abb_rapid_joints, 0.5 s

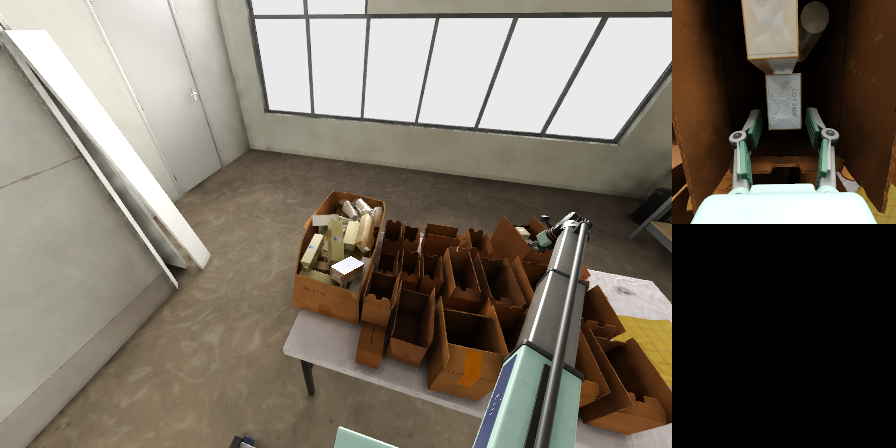R joints 28 86 276 279 14 -72 -46, 1019 -456 183, 33 9 -94, 26 -97 0, 56. Torso joints 674. Base. Camera 37 193 974, 74 21 -64, 27 -96 0
MoveAbsJ [28.0,86.2,275.9,278.6,14.4,-71.7,-45.8], vmax, fine, tool0;
g_MoveTo 55.7;
Set_torso [674.3];
Set_base [0.0,0.0,0.0];

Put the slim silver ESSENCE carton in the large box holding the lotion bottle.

MoveAbsJ [28.9,90.8,267.2,269.9,14.3,-76.4,-45.5], vmax, fine, tool0;
